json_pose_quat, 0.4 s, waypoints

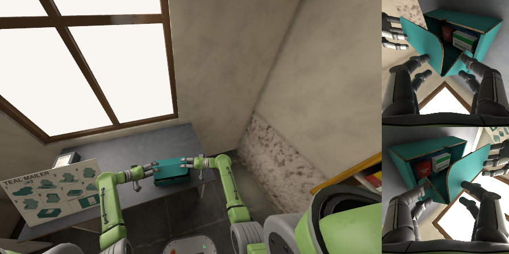R 515 -37 160, 38 73 -57, -15 66 74, 60, tips 18 -37 147, 18 38 147, -18 37 147, -18 -37 147. L 508 157 160, 42 -70 -57, 11 67 -74, 59, tips 19 37 147, 18 -38 147, -18 -37 147, -18 37 147. Base. Camera 112 -11 893, 70 -10 -71, -14 -99 0
{"right": {"position": [0.515, -0.037, 0.160], "rotation": [0.207, 0.012, 0.886, 0.415], "gripper": 0.060, "thumb": [0.018, -0.037, 0.147], "index": [0.018, 0.038, 0.147], "middle": [-0.018, 0.037, 0.147], "ring": [-0.018, -0.037, 0.147]}, "left": {"position": [0.508, 0.157, 0.160], "rotation": [0.221, -0.040, 0.886, -0.406], "gripper": 0.059, "thumb": [0.019, 0.037, 0.147], "index": [0.018, -0.038, 0.147], "middle": [-0.018, -0.037, 0.147], "ring": [-0.018, 0.037, 0.147]}, "base": [0.000, 0.000, 0.000]}

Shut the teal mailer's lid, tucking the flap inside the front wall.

{"right": {"rotation": [0.207, 0.013, 0.886, 0.415], "gripper": 0.056, "index": [0.018, 0.036, 0.147], "middle": [-0.018, 0.037, 0.146]}, "left": {"position": [0.515, 0.161, 0.168], "rotation": [0.208, -0.060, 0.890, -0.400], "gripper": 0.055, "thumb": [0.019, 0.036, 0.147], "index": [0.018, -0.036, 0.147], "middle": [-0.018, -0.038, 0.146], "ring": [-0.018, 0.037, 0.146]}}
